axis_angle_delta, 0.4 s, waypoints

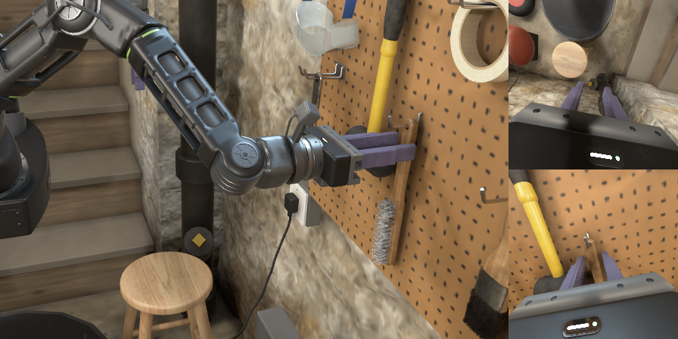R 682 -566 1108, 100 0 0, 0 -100 -1, 36. L 425 221 975, 0 -1 -100, 1 100 -1, 42. Camera 175 -1228 1460, 34 83 -45, 93 -36 5

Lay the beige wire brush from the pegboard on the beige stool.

right position: 1.4 0.0 0.0; rotation: 0.02 -0.15 -0.99 0.3
left position: 0.0 0.0 0.0
